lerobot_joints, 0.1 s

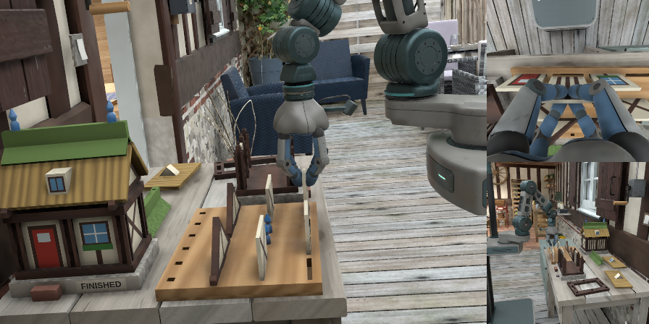R joints 43 -70 6 136 0 38 -15, 423 7 129, 1 0 -100, 75 67 0, 10, tips 0 -14 155, 14 0 156, 0 15 156, -15 0 156. Torso joints 585. Base. Camera 459 1105 460, 7 -96 -25, -99 -5 -10
{"j1.pos": 42.8, "j2.pos": -69.6, "j3.pos": 6.0, "j4.pos": 136.0, "j5.pos": 0.3, "j6.pos": 37.7, "j7.pos": -15.2, "grip.pos": 6, "thumb_x.pos": 0.0, "thumb_y.pos": -14.0, "thumb_z.pos": 155.5, "index_x.pos": 14.0, "index_y.pos": 0.0, "index_z.pos": 156.2, "middle_x.pos": 0.0, "middle_y.pos": 14.6, "middle_z.pos": 155.9, "ring_x.pos": -14.7, "ring_y.pos": 0.0, "ring_z.pos": 155.8, "t1.pos": 585.3, "forward.pos": 0.0, "left.pos": 0.0, "turn_left.pos": 0.0}

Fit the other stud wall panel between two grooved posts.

{"j1.pos": 42.9, "j2.pos": -69.9, "j3.pos": 5.0, "j4.pos": 136.2, "j5.pos": 0.3, "j6.pos": 38.5, "j7.pos": -15.0, "grip.pos": 0, "thumb_x.pos": 0.0, "thumb_y.pos": -2.7, "thumb_z.pos": 149.1, "index_x.pos": -5.4, "index_y.pos": 0.0, "index_z.pos": 144.4, "middle_x.pos": 0.0, "middle_y.pos": -4.8, "middle_z.pos": 145.3, "ring_x.pos": 3.6, "ring_y.pos": 0.0, "ring_z.pos": 145.9, "t1.pos": 585.4, "forward.pos": 0.0, "left.pos": 0.0, "turn_left.pos": 0.0}
